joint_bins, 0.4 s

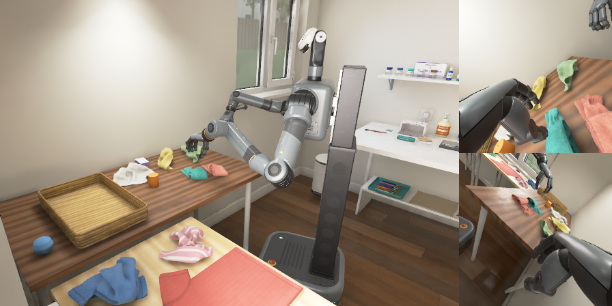R joints 29 48 -15 87 86 -84 -57, 584 -283 841, 0 1 -100, 22 98 1, 40, tips 17 18 124, 26 76 124, 6 75 125, -15 75 121. L joints -1 41 -14 129 30 -58 15, 540 208 875, 25 -10 -96, -89 37 -27, 48, tips 17 -14 124, 26 -79 125, 6 -79 124, -15 -79 121. Torso joints 607. Base. Camera -83 1379 1378, 34 -87 -36, -93 -37 2

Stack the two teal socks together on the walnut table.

128 128 128 128 128 128 128 107 128 128 128 128 128 128 128 128 128 128 128 128 101 137 134 120 157 177 89 138 128 130 128 128 127 128 128 126 128 128 127 128 128 128 128 128
